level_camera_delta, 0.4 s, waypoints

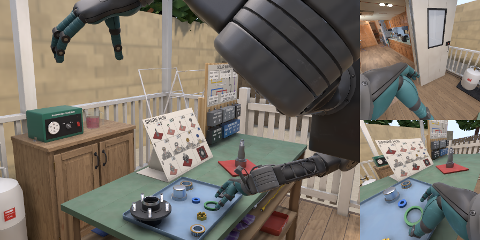R 148 518 1010, -66 75 7, 10 0 100, 50, tips 15 3 125, 15 91 125, 6 44 74, -10 40 66. L -174 -3 593, -29 88 39, 85 5 52, 96, tips 15 12 123, 21 -106 124, 4 -106 125, -13 -107 122. Base. Camera 1421, 0 21 98, 100 -2 0

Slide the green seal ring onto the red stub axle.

R483521504500500501501t500500500i500500500m500500500r500500501 L500500500 B500500500
